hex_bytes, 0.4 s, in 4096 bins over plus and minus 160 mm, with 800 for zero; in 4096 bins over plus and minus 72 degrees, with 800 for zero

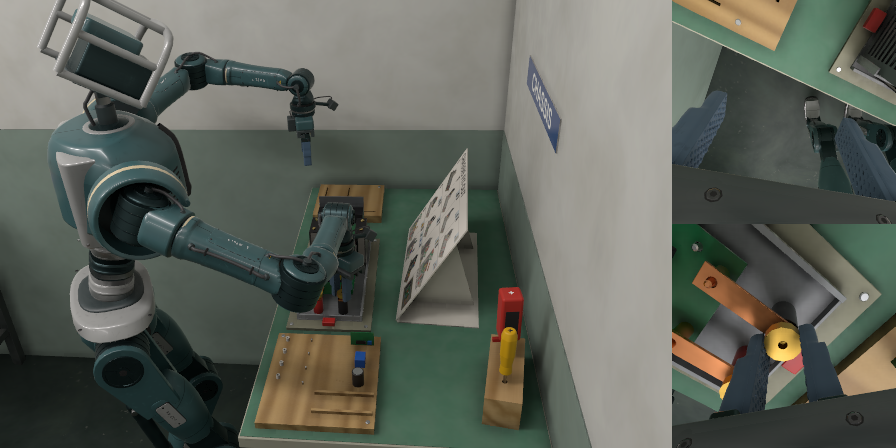R -28 940 1261, 0 100 0, 72 0 -70, 24. L -117 780 1698, 0 100 0, 11 0 -99, 84. Base. Camera 995, -2 51 86, 100 4 0

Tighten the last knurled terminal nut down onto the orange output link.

8037F28017FC7FDD9BFFF8008008008008008003BC800800800
